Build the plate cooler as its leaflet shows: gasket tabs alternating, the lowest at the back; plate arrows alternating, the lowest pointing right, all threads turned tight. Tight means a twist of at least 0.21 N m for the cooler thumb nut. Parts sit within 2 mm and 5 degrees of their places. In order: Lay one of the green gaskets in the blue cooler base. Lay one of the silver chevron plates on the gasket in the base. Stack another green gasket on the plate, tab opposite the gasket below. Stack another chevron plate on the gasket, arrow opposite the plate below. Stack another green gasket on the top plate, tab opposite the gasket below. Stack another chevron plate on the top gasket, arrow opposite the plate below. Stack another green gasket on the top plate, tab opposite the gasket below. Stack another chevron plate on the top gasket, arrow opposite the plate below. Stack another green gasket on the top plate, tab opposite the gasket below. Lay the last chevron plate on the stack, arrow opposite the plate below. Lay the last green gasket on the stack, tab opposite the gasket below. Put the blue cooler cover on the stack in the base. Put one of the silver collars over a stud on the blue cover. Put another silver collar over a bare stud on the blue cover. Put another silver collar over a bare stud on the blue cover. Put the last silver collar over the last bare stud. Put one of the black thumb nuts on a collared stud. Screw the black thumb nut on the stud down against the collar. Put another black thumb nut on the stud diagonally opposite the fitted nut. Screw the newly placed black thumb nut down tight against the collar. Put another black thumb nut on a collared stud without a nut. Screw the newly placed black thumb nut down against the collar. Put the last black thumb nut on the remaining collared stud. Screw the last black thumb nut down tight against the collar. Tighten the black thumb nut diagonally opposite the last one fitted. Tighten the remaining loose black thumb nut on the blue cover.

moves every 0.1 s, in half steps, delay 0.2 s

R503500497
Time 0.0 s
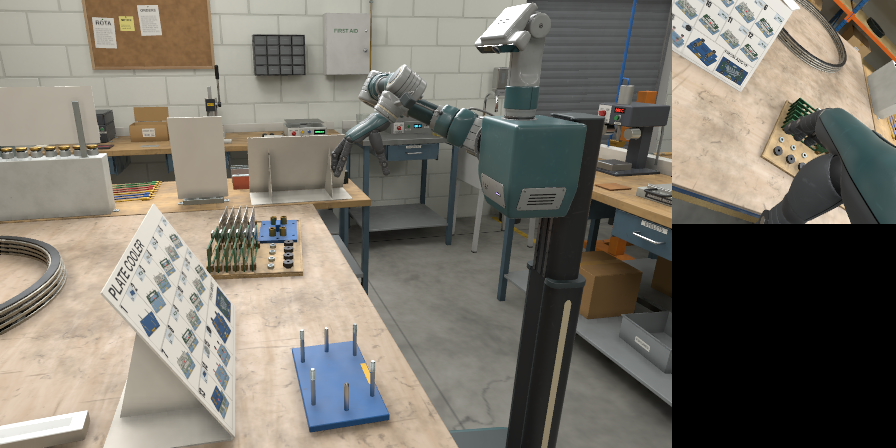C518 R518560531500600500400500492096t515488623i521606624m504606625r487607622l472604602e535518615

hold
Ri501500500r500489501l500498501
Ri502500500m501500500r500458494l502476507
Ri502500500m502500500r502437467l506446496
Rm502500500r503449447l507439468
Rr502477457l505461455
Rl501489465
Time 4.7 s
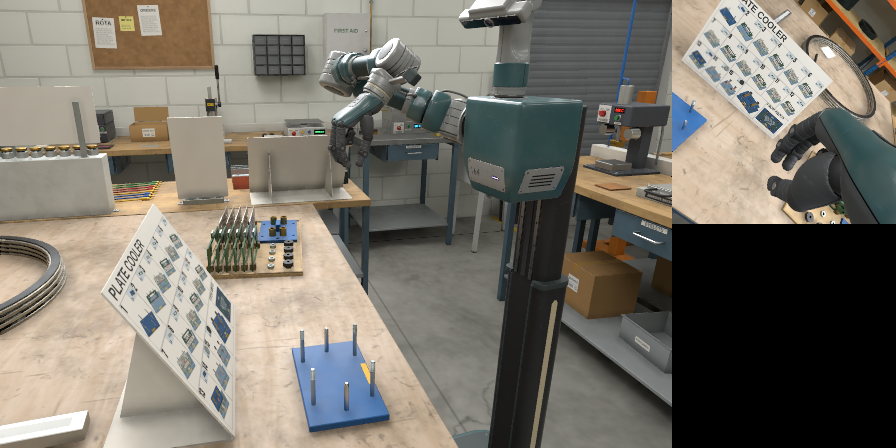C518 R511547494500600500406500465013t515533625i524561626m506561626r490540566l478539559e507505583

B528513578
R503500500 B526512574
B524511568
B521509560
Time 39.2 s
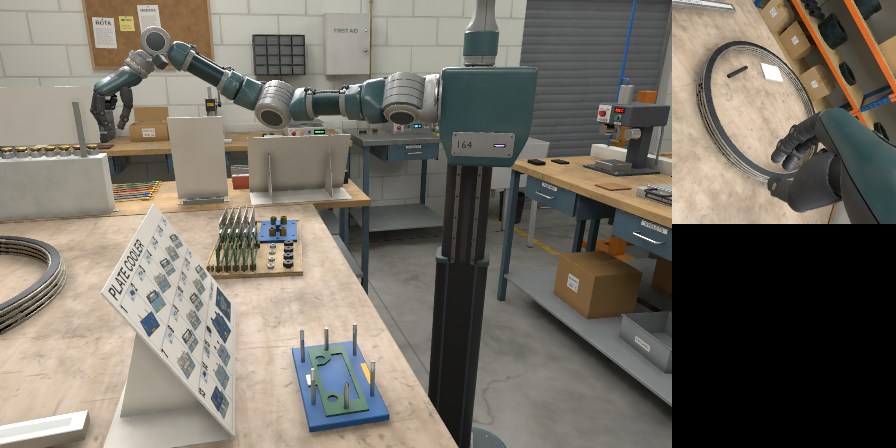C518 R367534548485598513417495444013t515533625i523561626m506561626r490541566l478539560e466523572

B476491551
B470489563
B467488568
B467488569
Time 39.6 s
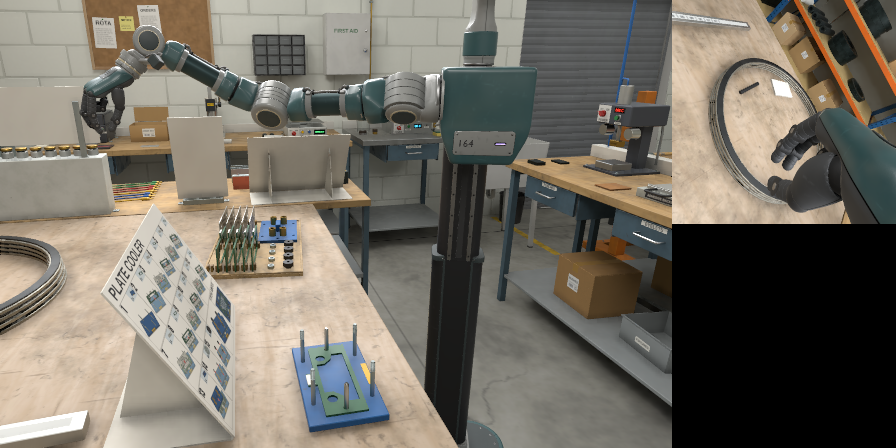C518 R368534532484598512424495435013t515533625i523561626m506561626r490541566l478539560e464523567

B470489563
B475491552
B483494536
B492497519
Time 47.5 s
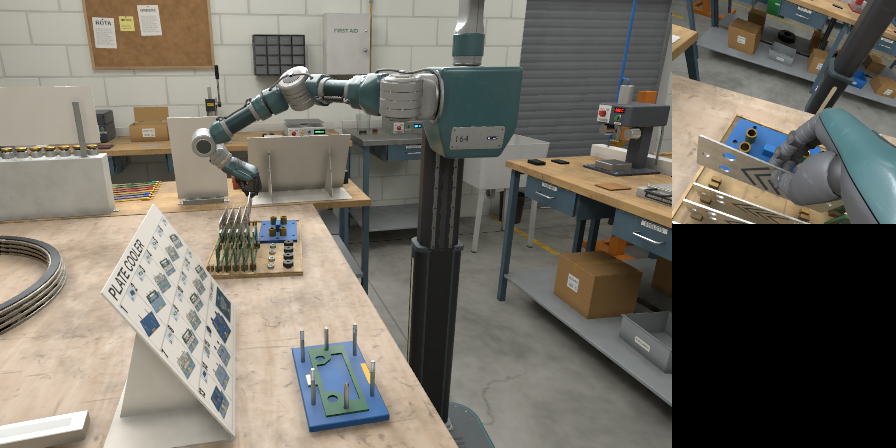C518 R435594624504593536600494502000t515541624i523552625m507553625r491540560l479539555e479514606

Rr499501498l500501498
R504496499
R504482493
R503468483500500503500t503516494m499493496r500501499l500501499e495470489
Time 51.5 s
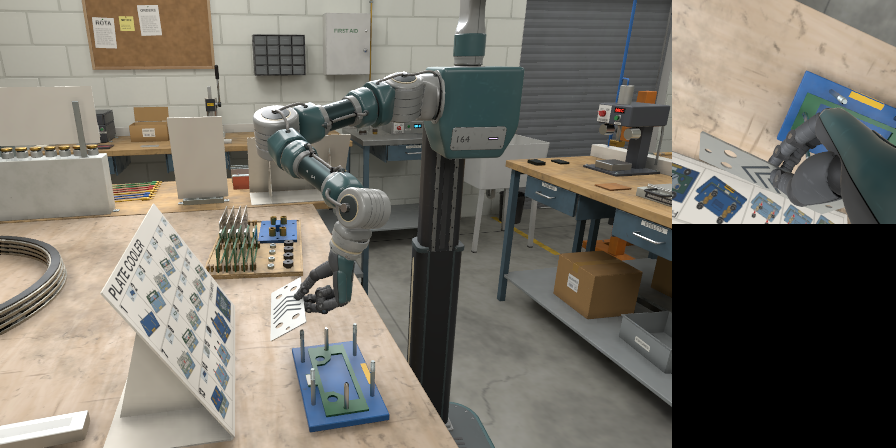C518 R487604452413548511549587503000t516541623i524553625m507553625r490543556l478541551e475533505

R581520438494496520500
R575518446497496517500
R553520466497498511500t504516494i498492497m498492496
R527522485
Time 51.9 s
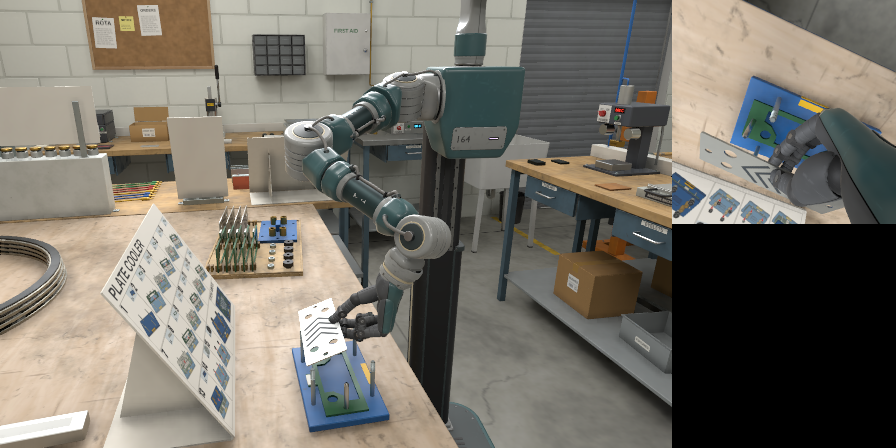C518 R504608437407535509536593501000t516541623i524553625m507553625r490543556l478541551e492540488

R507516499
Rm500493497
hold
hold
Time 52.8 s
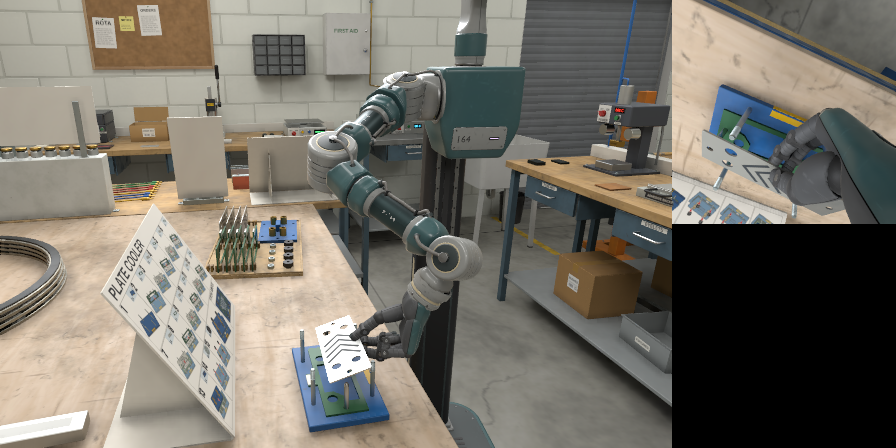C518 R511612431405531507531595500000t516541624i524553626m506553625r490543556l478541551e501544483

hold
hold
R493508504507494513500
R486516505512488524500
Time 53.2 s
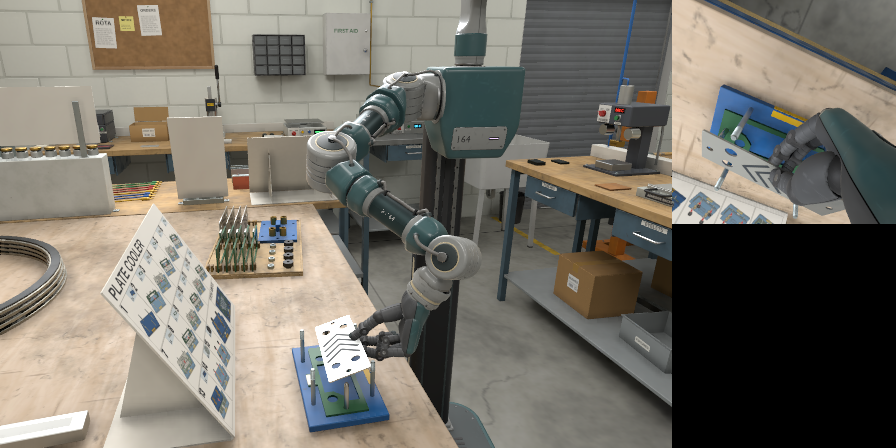C518 R511612432405531507531595500000t516541624i524553626m506553625r490543556l478541551e501544483

R490514504511490520500
hold
hold
hold
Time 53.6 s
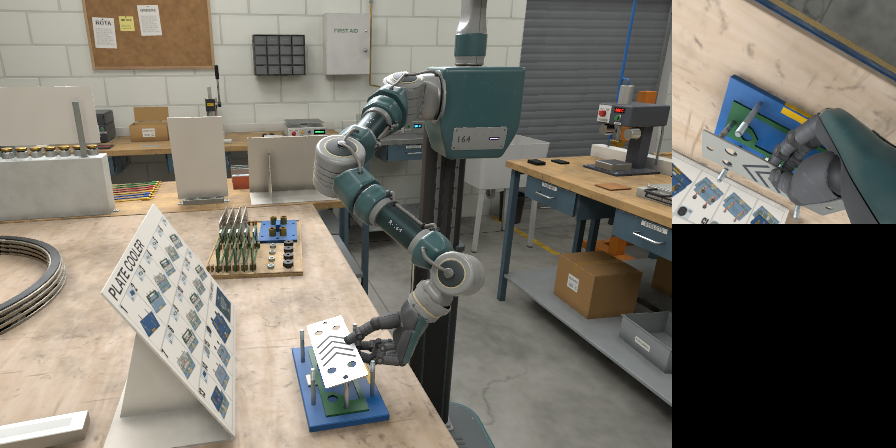C518 R508614432402519503520598507000t516541624i524553626m506553625r490543556l478541551e505546481

hold
R504500502499502499500
R506502500
R504506502t502515494i497491497
R501508501
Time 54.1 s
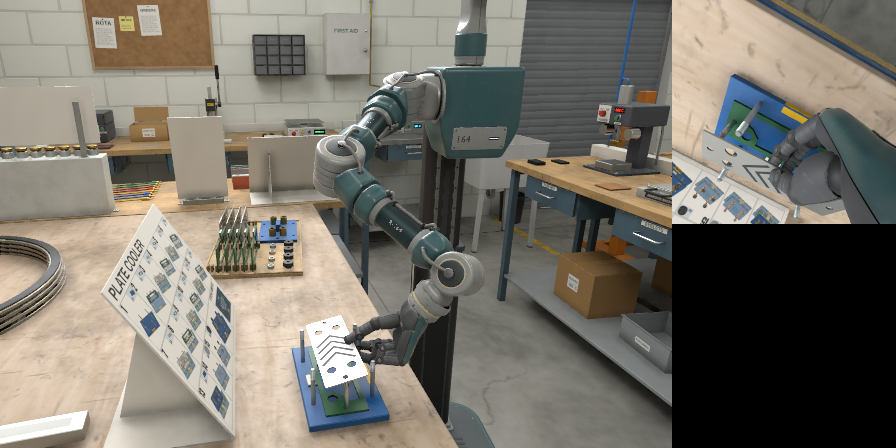C518 R508614432402520504520598507000t516541624i524553626m506553625r490543556l478541551e505546481

R501508501
R501506501
R501506504
R501506504
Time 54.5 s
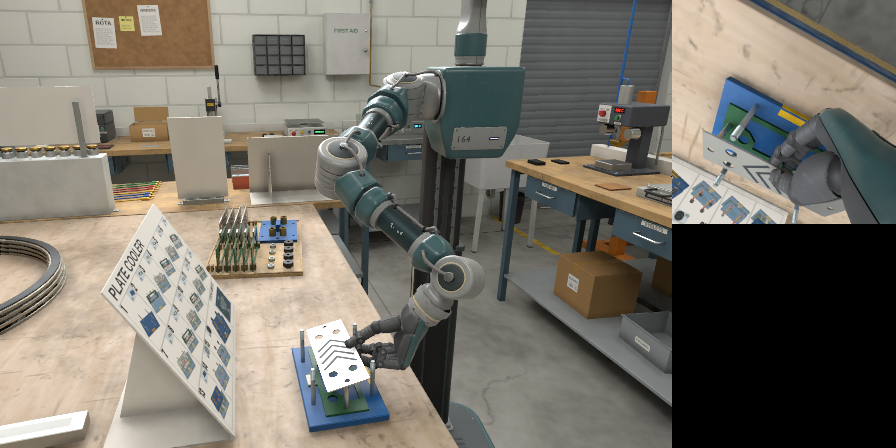C518 R509616432402520504521598507000t516541624i523553626m506553625r490543556l478541551e506547481

R501510504
R501514501
R501516501
R501514501
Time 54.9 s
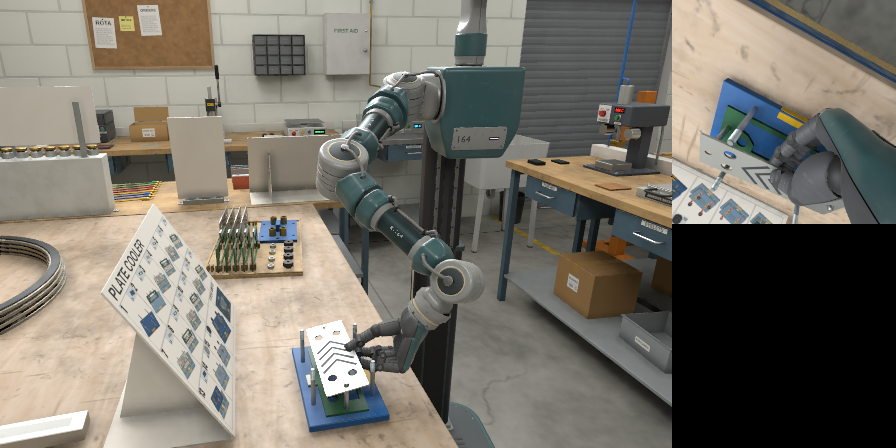C518 R508617432402520504520598507000t516541624i523553626m506553625r490543556l478541551e506547481

hold
hold
R501498504499500499500
hold
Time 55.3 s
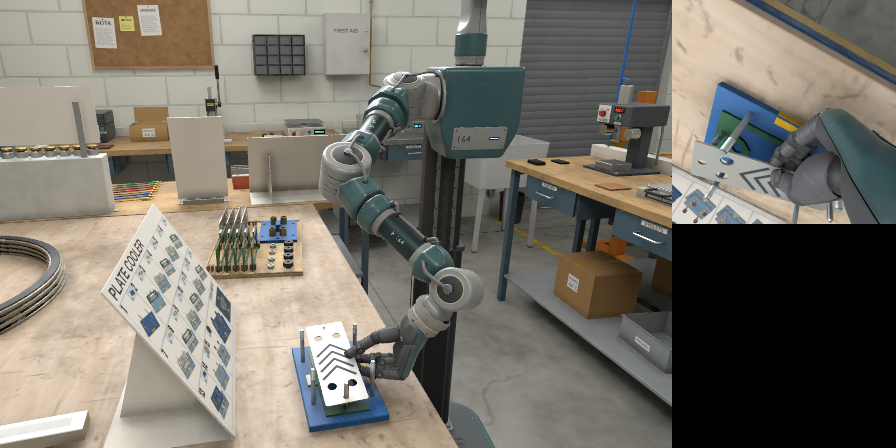C518 R508620431402520504520598507000t515541624i523552626m506554626r490543556l478541551e508549481

hold
R504498504494500500500
R504498504489500497500
R503498506486500497500
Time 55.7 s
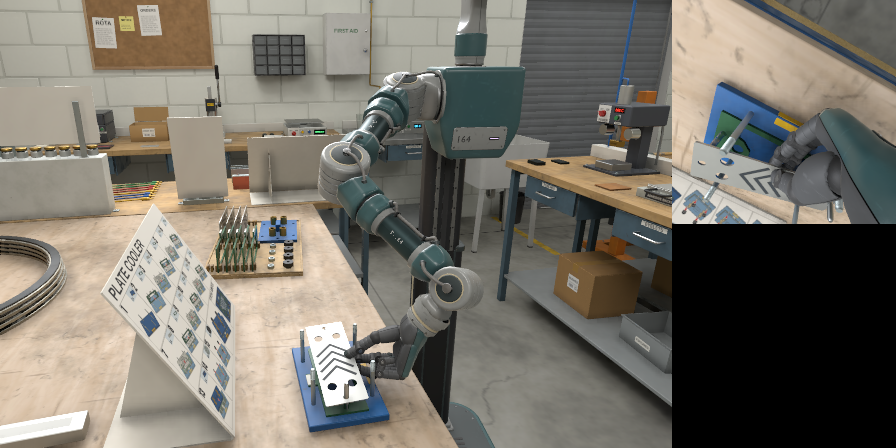C518 R508620432402521504521598507000t515541624i523552626m506554626r490543556l478541551e507549481

R503498506486500497500m500491495
R503502506
R501506504
hold
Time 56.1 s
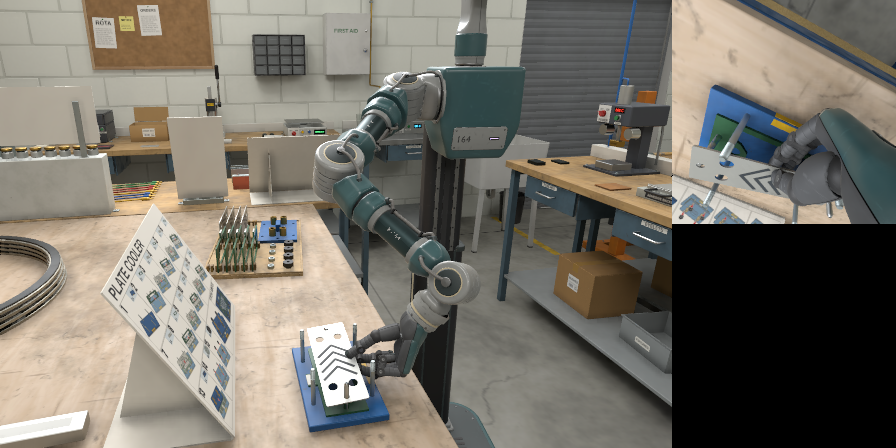C518 R509620432403523502523597498000t514541624i523552626m506555626r490543556l478541551e504548483

Ri499493497m498489494
hold
hold
R501500504494500500500
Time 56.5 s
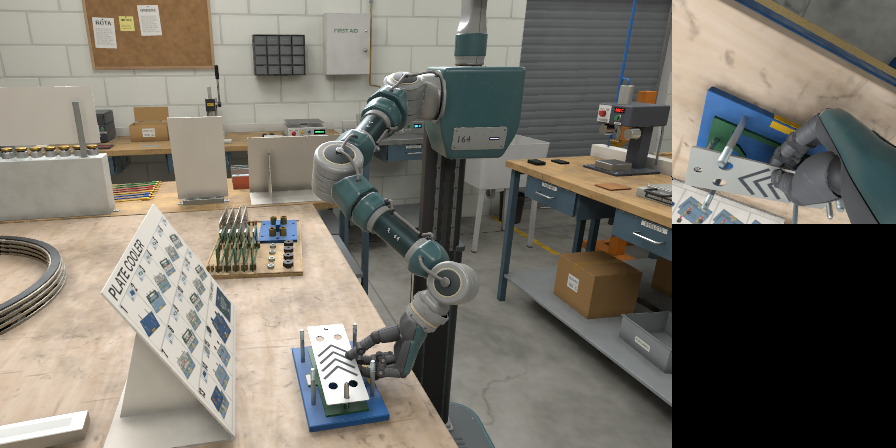C518 R509621432403523502523597497000t515541624i523552626m506555626r490543556l478541551e504549483

R501498504487500498500t505515494m500490495
R501498504486500497500
R500498506487500498500e487492504
R501500504
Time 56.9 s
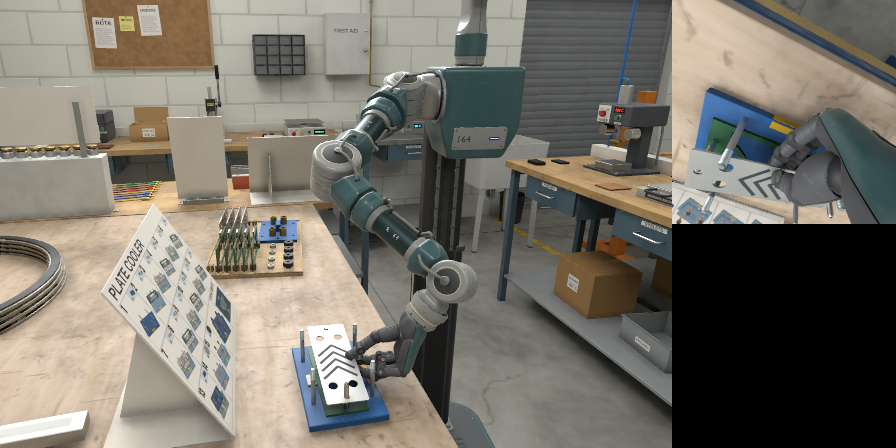C518 R509621432403524500524597494000t514541624i524551625m505555626r490543556l478541551e502549484

R501502504497500500500
hold
R501502504
Ri498495498m500488494
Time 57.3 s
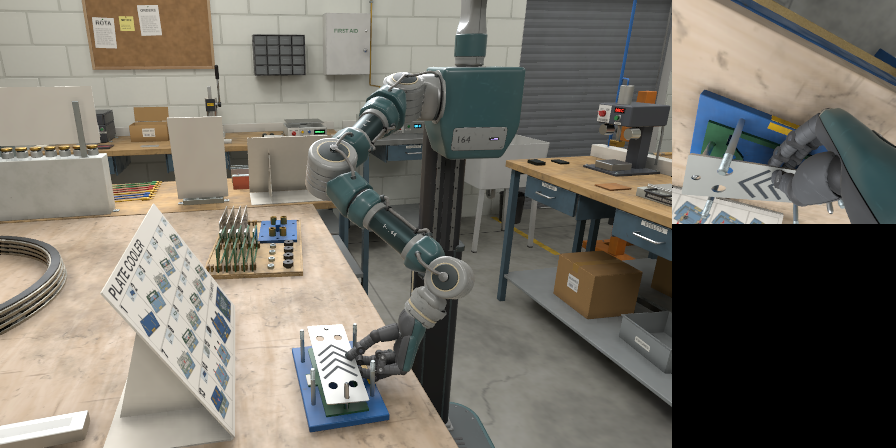C518 R509622432403525499525596489000t514541624i524551625m505556626r490543556l478541551e501548485

Rt506515494m501489494
R501500504499500499500
R500500506493500498500
R500500506490500498500m498488493
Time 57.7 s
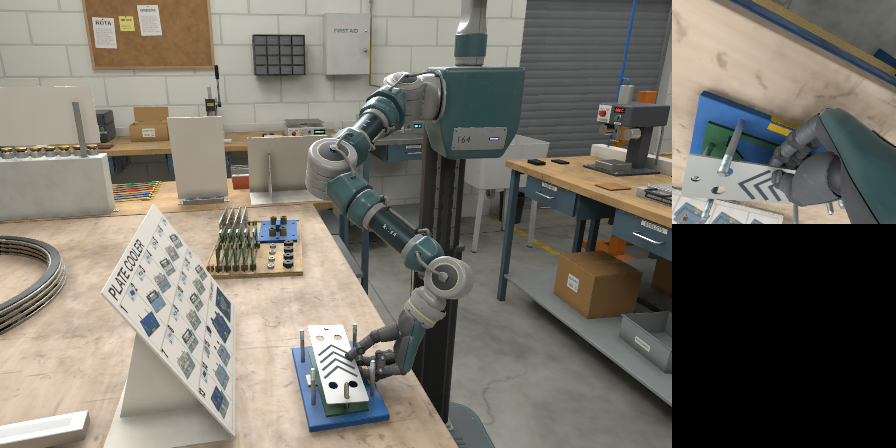C518 R509622432403525499525596488000t514541624i523551625m505555626r490543556l478541551e501548485

R501500507487500498500
R501500507487500498500
R500502506490500498500
R501504504
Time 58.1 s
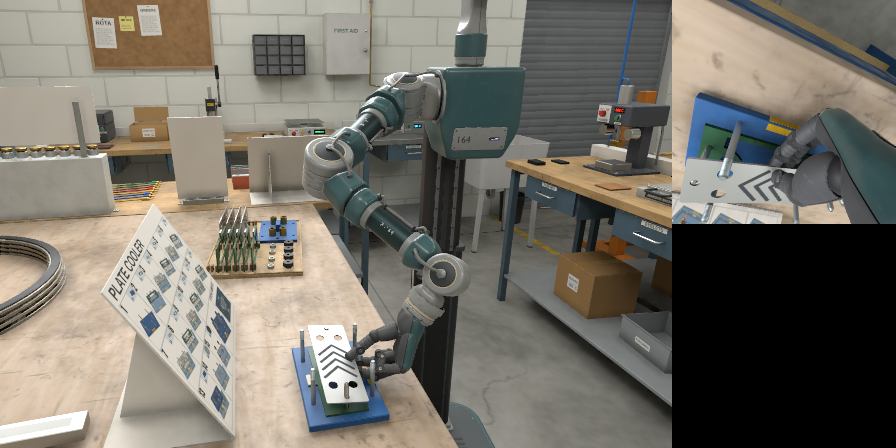C518 R509622432404527497527595482000t514541623i523551625m506556626r490543556l478541551e499547486

Rt508514495
hold
hold
R501502504494500500500
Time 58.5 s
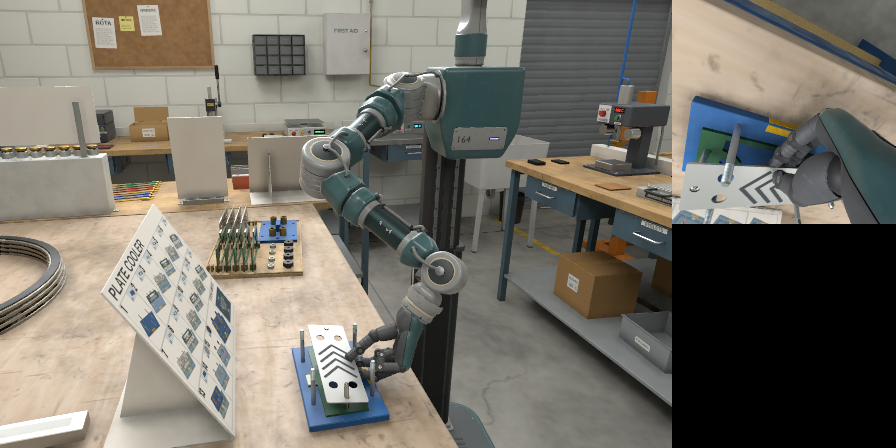C518 R509622433404528496528594478000t513541623i523551625m505556626r490543556l478541551e498548487

R500502506490500498500
R500502506487500498500
R500500506487500498500t509515494
R500502506
R500506506
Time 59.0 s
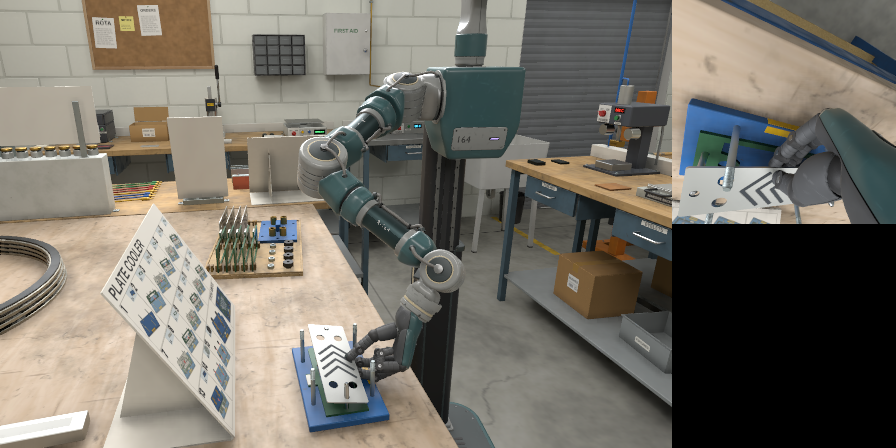C518 R509623433404528494529592474000t513541623i523551625m505557627r490543556l478541551e496548488

hold
hold
R500504506493500498500t511515495m500486492
R500504506489500497500
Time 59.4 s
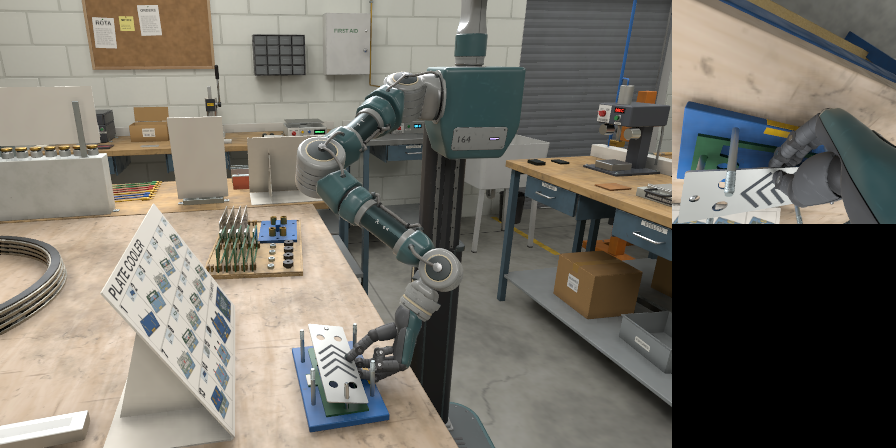C518 R509623433404529493529591470000t512541623i523551625m505557627r490543556l478541551e495548489

R501502507487500498500
R501502507487500498500
R501504507
R500506506
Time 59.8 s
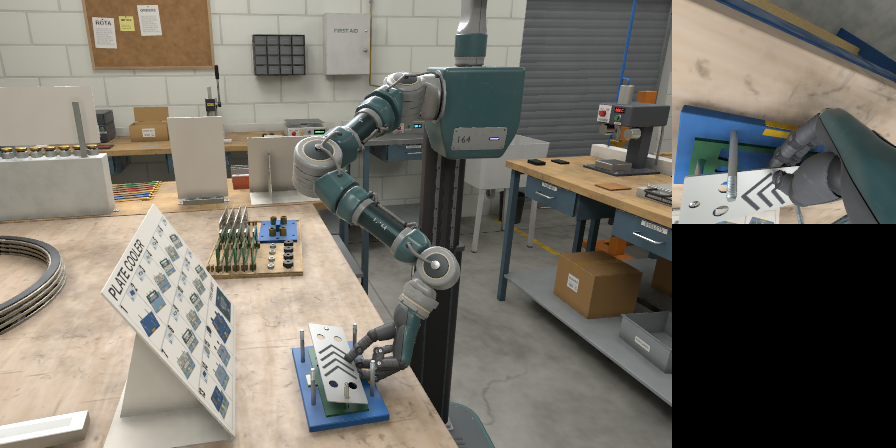C518 R509623433405530492531588465000t512541623i523551625m506558627r490543556l478541551e494548490

R500506506i500496498
R500506506
hold
hold
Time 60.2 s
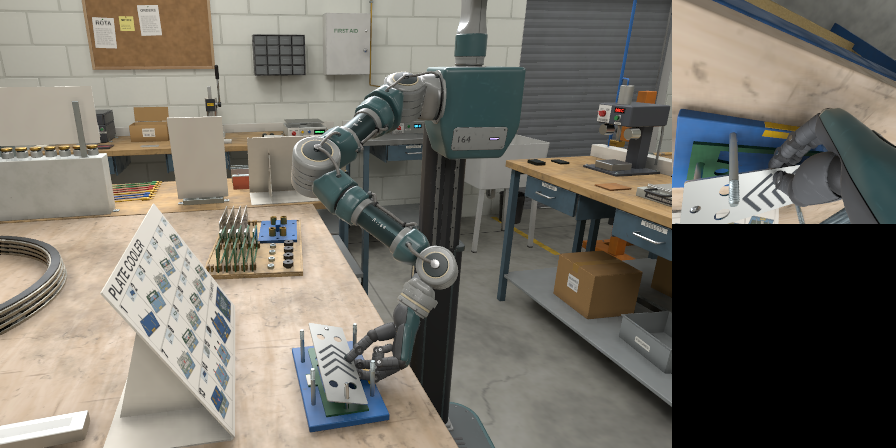C518 R509623433405530490531587462000t512541623i523551625m506558627r490543556l478541551e493548491

R501500504510500502500
R500494503521500505500
R501490501528500507500
R501486501528500507500
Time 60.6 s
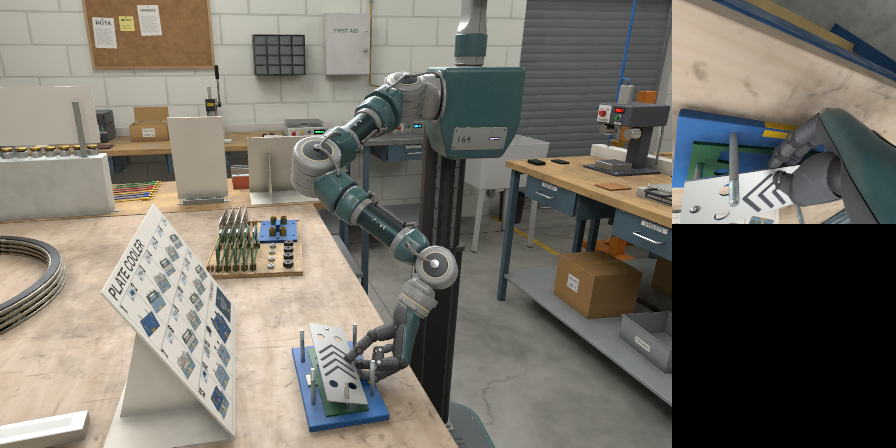C518 R509623433405530491531588464000t512541623i524551625m506558627r490543556l478541551e493548490

R500484500525500506500m499482490
R500482500525500506500
R500482500527500505500
R501482499527502505500i498493498m501489493
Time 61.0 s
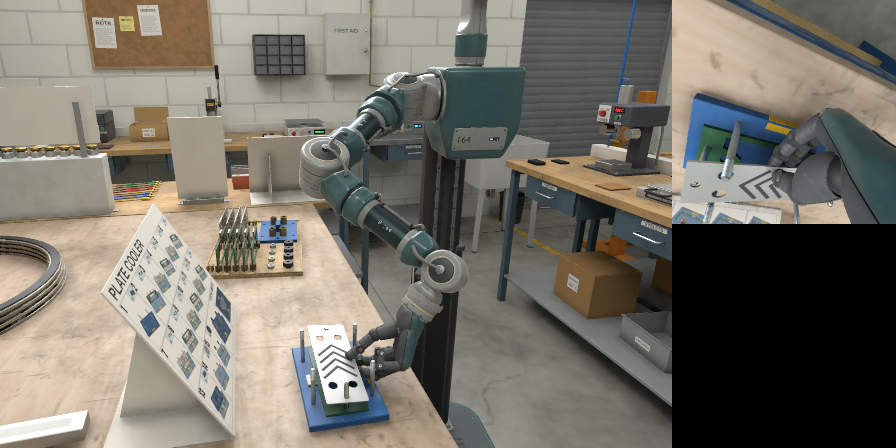C518 R509621432404527497527594482000t514542623i524552625m505557626r490543556l478541551e498547486

R503482497525502506500
R503480497524500508500t505513495i497491497
R503488500515498505500t502514494m501490494
Rt500514494i497489495m501494497
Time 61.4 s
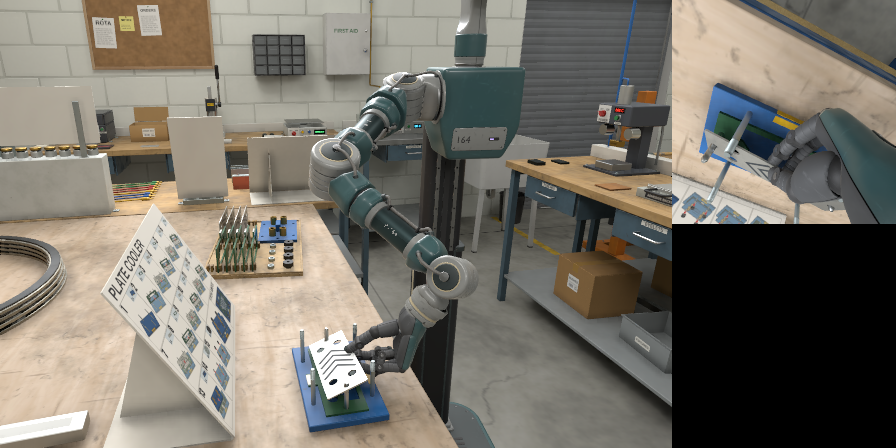C518 R508618432403523503523597500000t519541624i525554626m504553624r490543556l478541551e503547483

hold
Rt498514494i497490496m500495498
hold
R504498502506500503500
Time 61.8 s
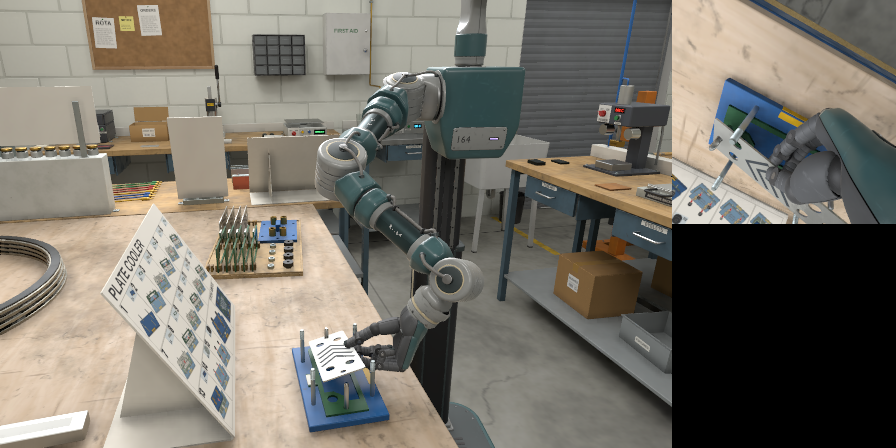C518 R508617432402521504521597507000t521541624i525554626m506550622r490543556l478541551e506547482

R504500502511500506500
R506500500514498509500t497514494m500496498
R506500500514498509500
R506500500514498509500
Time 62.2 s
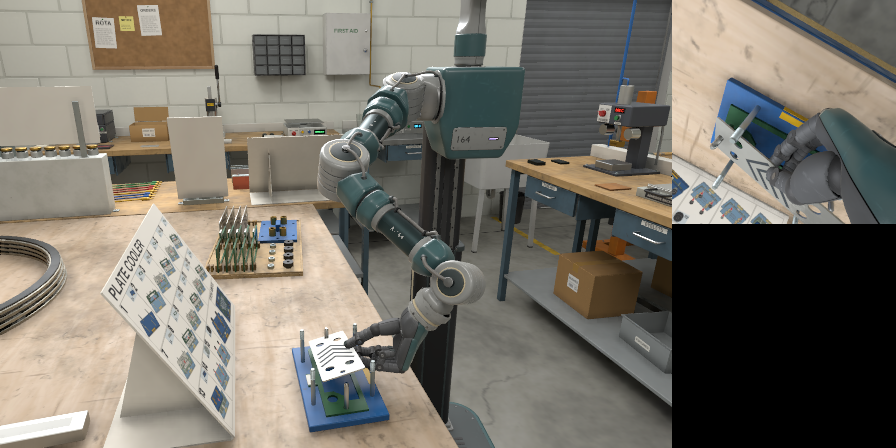C518 R508617432402519505519598511000t521541624i523555626m506550623r490543556l478541551e508548481

R506500500512498507500t495514495i498489496
R504500502508498503500
Rt495515494i498490496m499497499
hold
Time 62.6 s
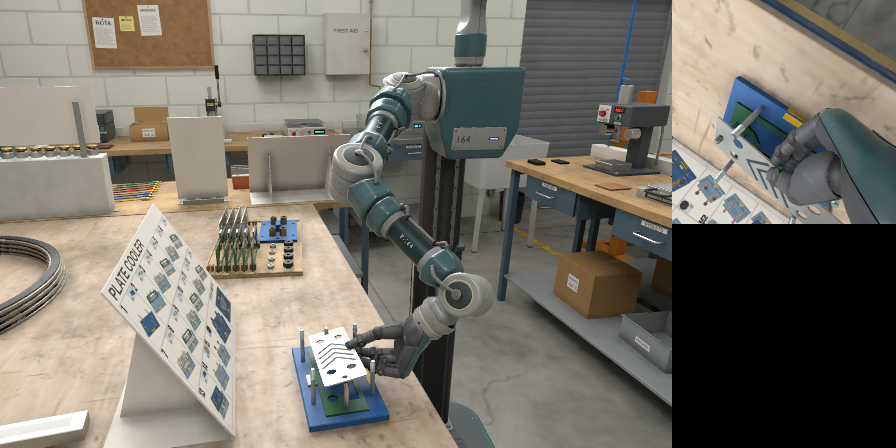C518 R509617431401512505513597521000t520541624i524554626m506550623r490543556l478541551e513549479

hold
R503500503501498501500
R504502502504498502500t494515494
R504504502506498503500
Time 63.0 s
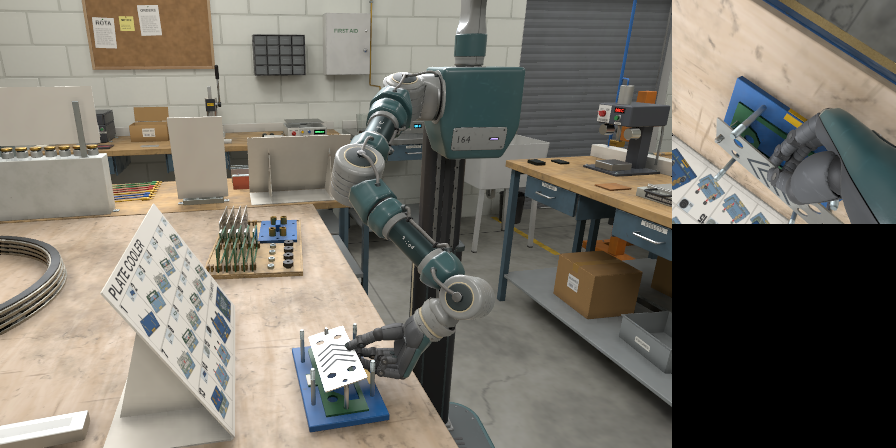C518 R509617431401513505513597522000t519541624i524554626m506550623r490543556l478541551e514549479

R503506503507500502500
R503506503507500502500
R501506501507500502500
R501506501507500502500
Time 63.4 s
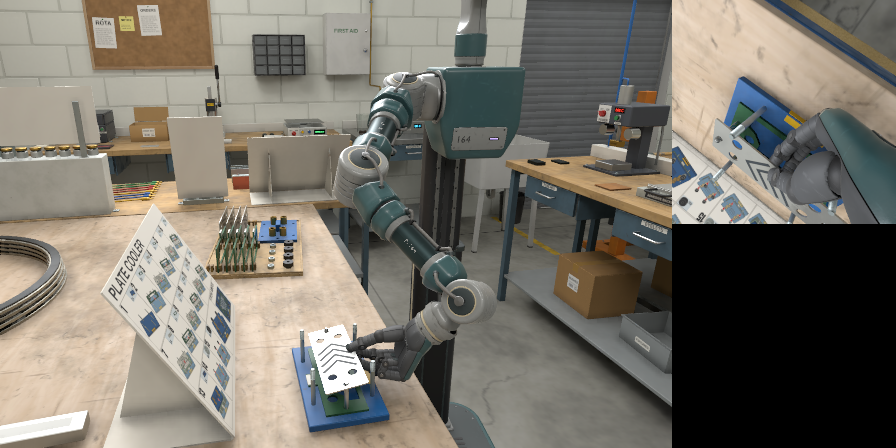C518 R509618431401511504512596526000t518541624i524554626m506550623r490543556l478541551e516550478

R501504501507500502500t493515494m500497499
R503502503
R503500503501500501500
hold
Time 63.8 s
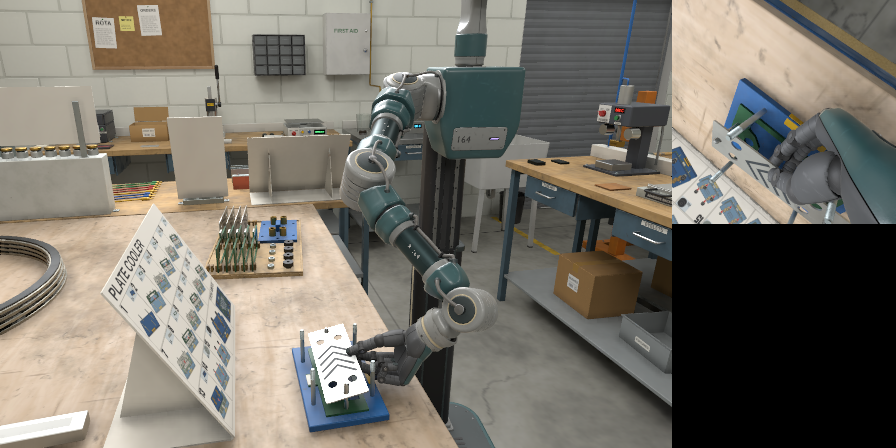C518 R509619431401510505511594531000t518541624i524554626m506551624r490543556l478541551e519552478

hold
R501500501493500498500
R501502501487500498500t495511496i499493498m500497499e490494501
R501500501490500498500t498504498i500498499m500499499
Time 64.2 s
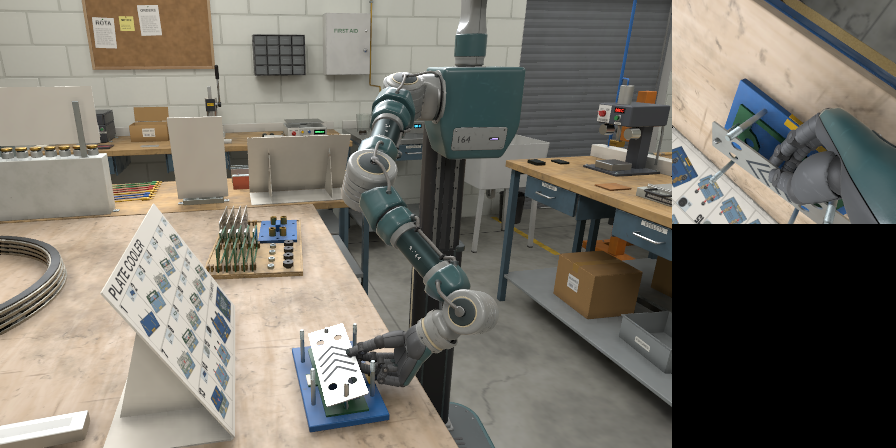C518 R509620431401510505511594531000t517541624i524554626m506551624r490543556l478541551e519552478

R503498503t500499500i500501500m500500499
R511496503i500502500m500501500
R522494506t500499500i500503500m500502500
R536490510t500499500i500503500m500503500
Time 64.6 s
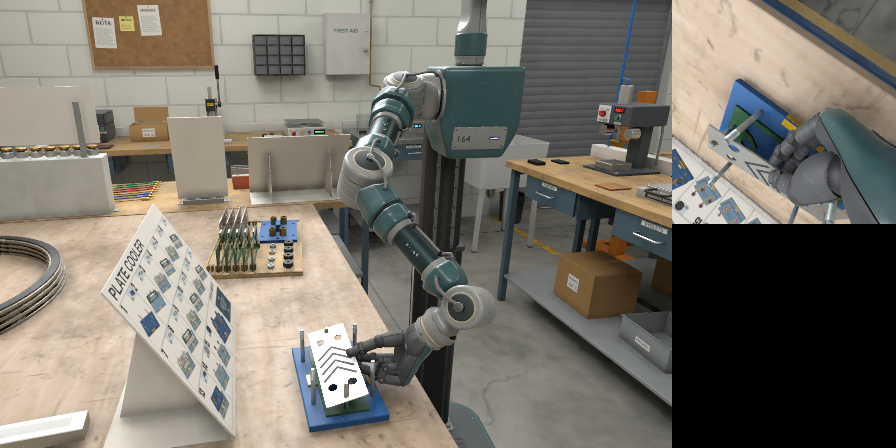C518 R509620431401511504512596526000t517539624i524554626m506552624r490543556l478541551e517551478

R539480513t500495500i499506500m500506500r500499501l500499501
R529450511499500499500t499495500i500505500m500506501r500499502l501498503
R517416506499500496500i500503500m500505501r500498506l501498505
R506394503495500486500t499498500r500499504e445436500
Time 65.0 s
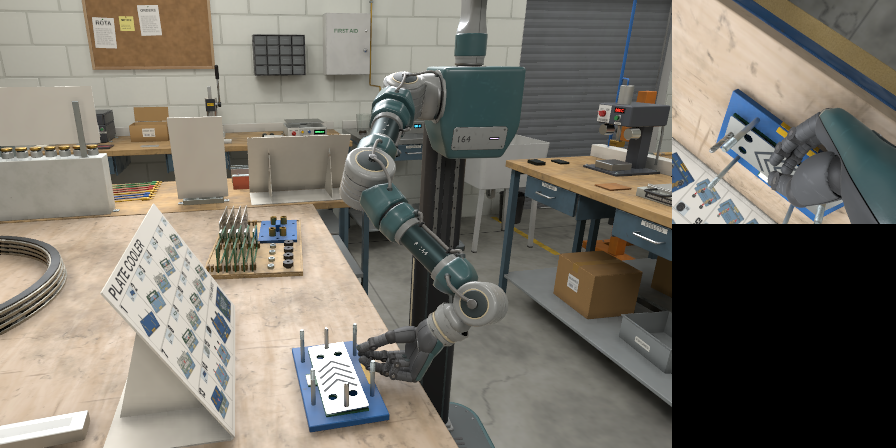C518 R515618432401511504512596526005t517537625i524558626m506556624r490543556l478541551e518551477

R503386503492500474500t499499500r500498506e433412502
R500382503488500467500r500499505l500500502e430398508
R501390504488502467500r500499503e437416518
R501428504494502479500r500500502l500500502
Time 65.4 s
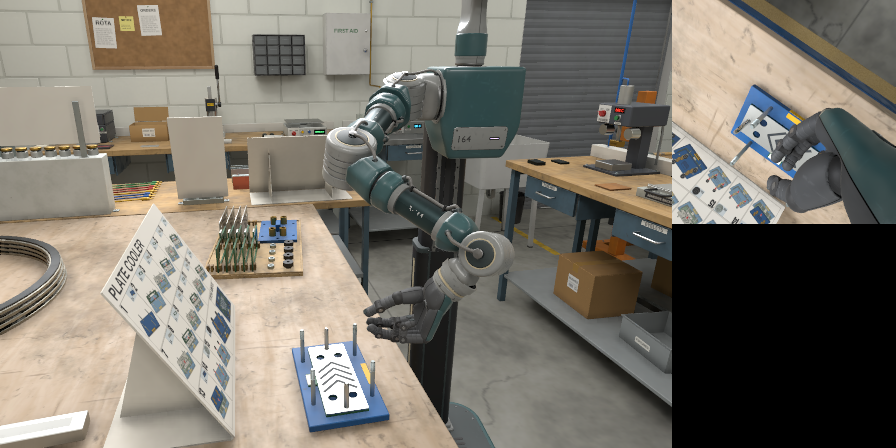C518 R517599433402522503522595523012t516533624i524561626m506560625r490541562l479539556e508538477

Rl500500502
R503498500
hold
R503498503500500500500
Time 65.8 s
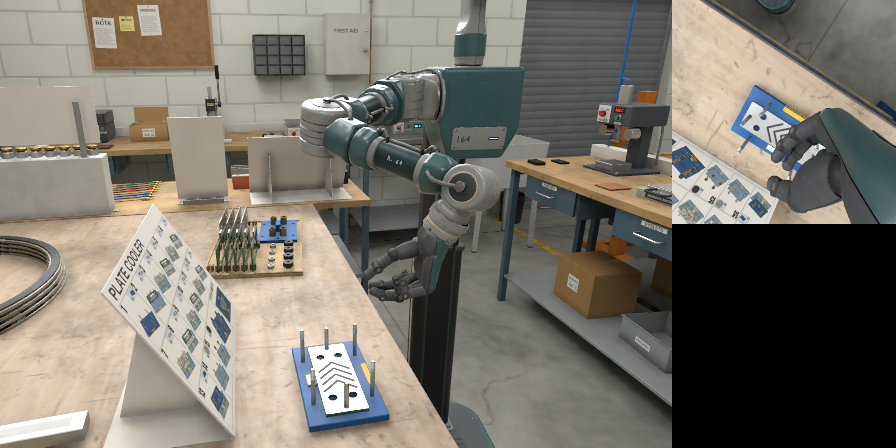C518 R517585433407537502537591518013t515533624i524561626m506560625r490540566l478539558e499527480

R501498504
hold
R500500503
R501500504
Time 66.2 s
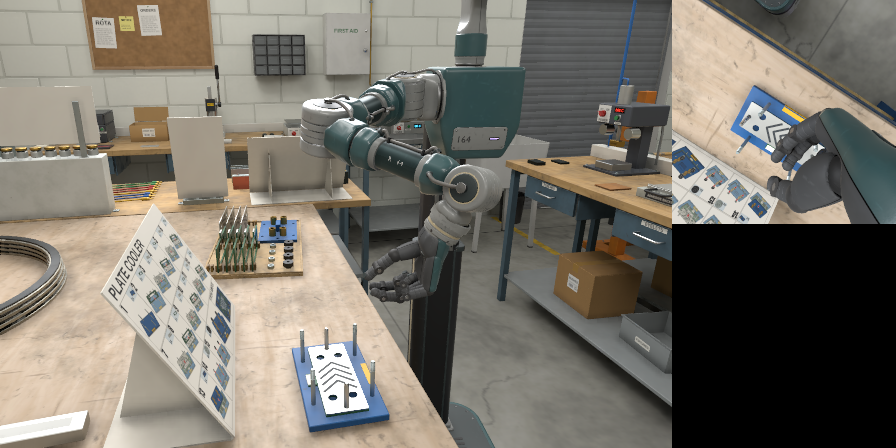C518 R517585433407537502537591518013t515533624i524561626m506560625r490540566l478539559e499527480

hold
hold
hold
B501501497
B504502490
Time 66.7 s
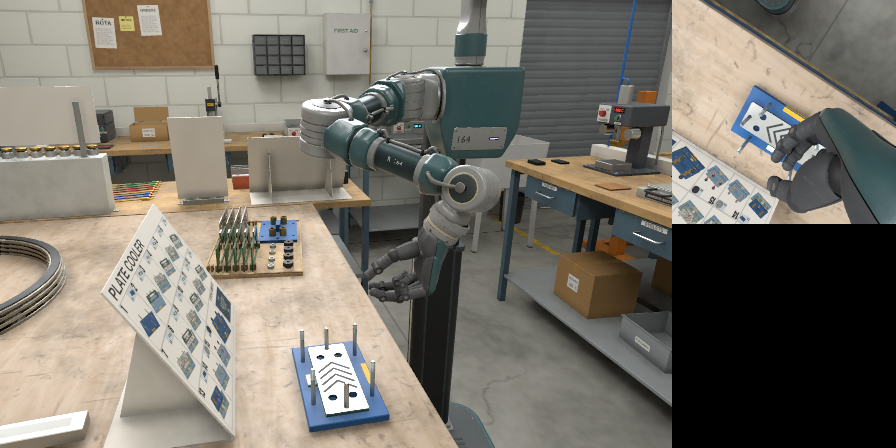C518 R517585433407537502537591518013t515533624i524561626m506561625r490540566l478539559e499527480

B509505479
B514508468
B518511458
B522512448
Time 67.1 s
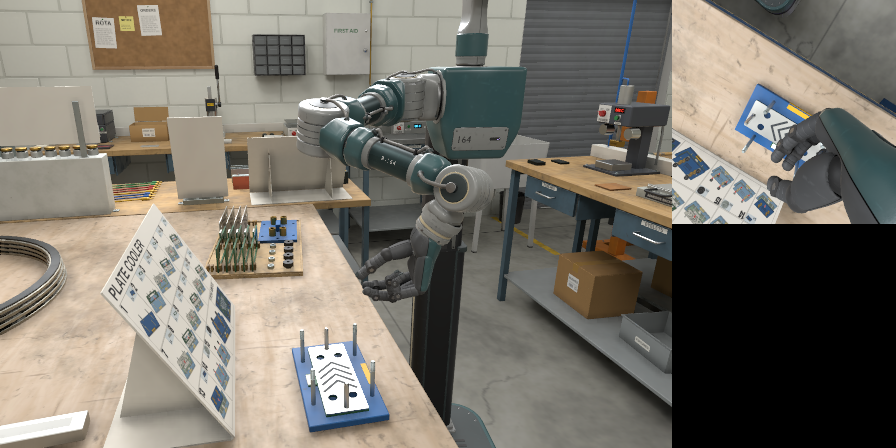C518 R513585434407537505538591517013t515533624i524561626m506560625r490540566l478539559e497527481

B525514439
B529515432
B531517426
B533518422
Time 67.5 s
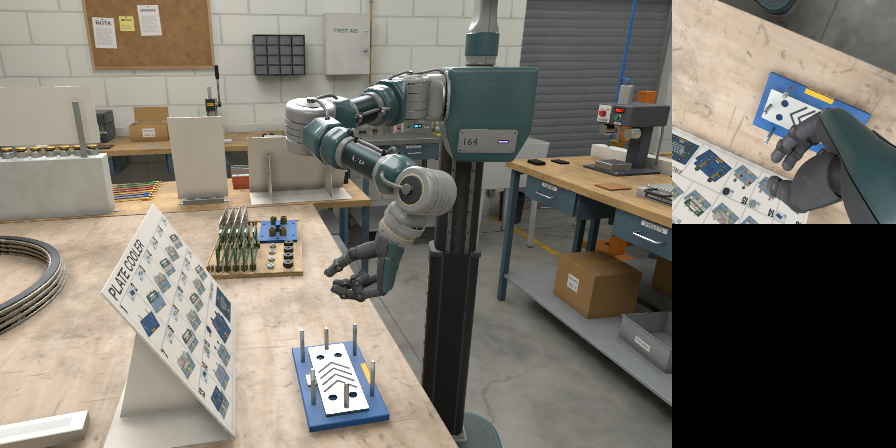C518 R499585437409537520540591511013t515533624i524561626m506561625r490540566l478539559e491527486

B534518419
B536518417
B536518417
B535518418
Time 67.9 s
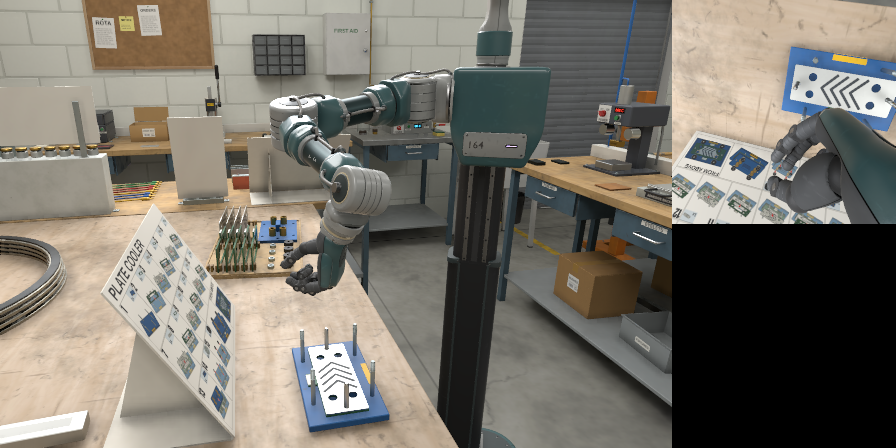C518 R477585448417537542541591500013t515533624i524561626m506561625r490540566l478539559e481527498

B533518422
B531517426
B528515432
B525513440
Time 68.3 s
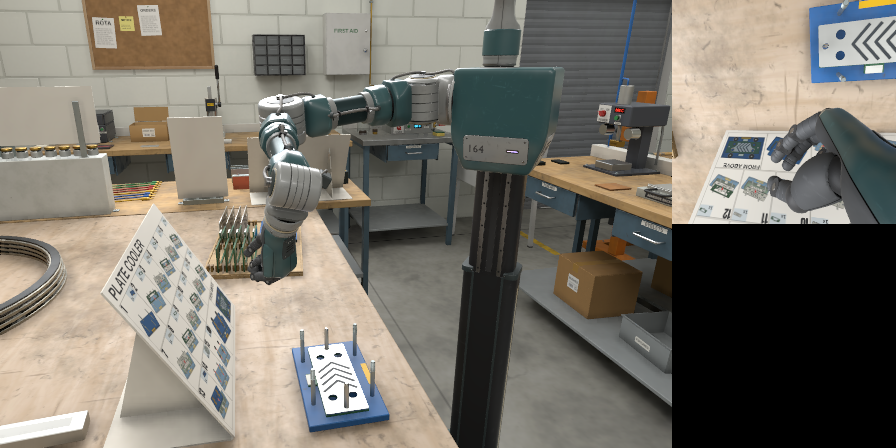C518 R461585460428537558540591492013t515533624i524561626m506561625r490540566l478539559e476527508

B521512449
B517510458
B513508468
B509505479
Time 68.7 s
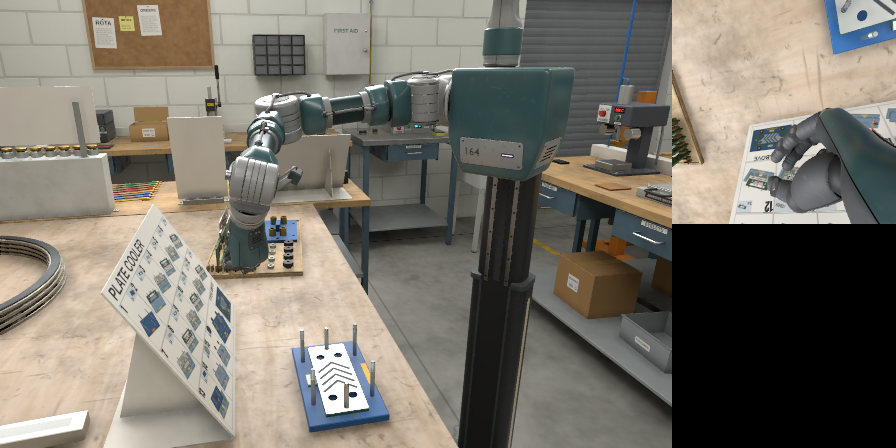C518 R451585473438537569538591485013t515533624i524561626m506561625r490540566l478539559e473527518

B504503490
hold
hold
hold
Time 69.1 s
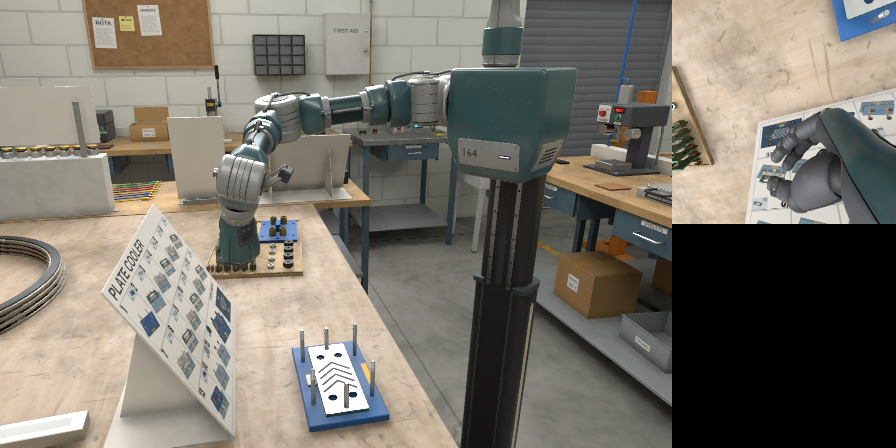C518 R448585477442537573538591483013t515533624i524561626m506561625r490540566l478539559e472527522

hold
hold
R503506500e500508500
R504522502e500524500
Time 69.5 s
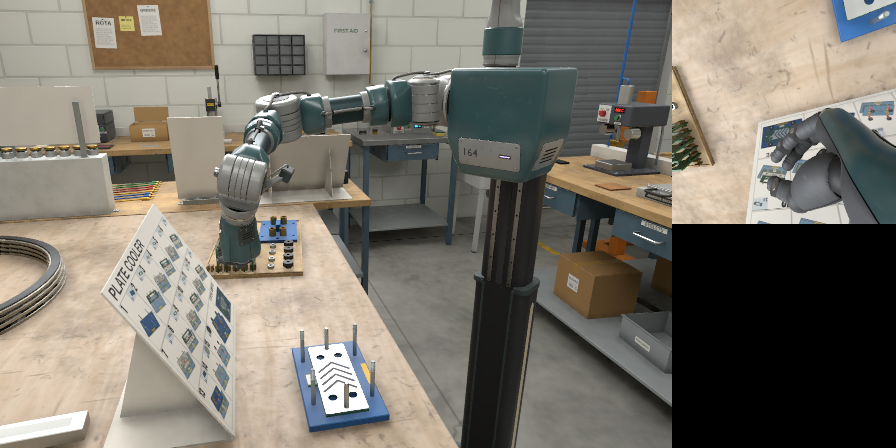C518 R448585477442537573537591483013t515533624i524561626m506561625r490540566l478539559e472527521

R504538502e500540500
R503546500e500548497
R503546500e500548497
R503536500e500542500
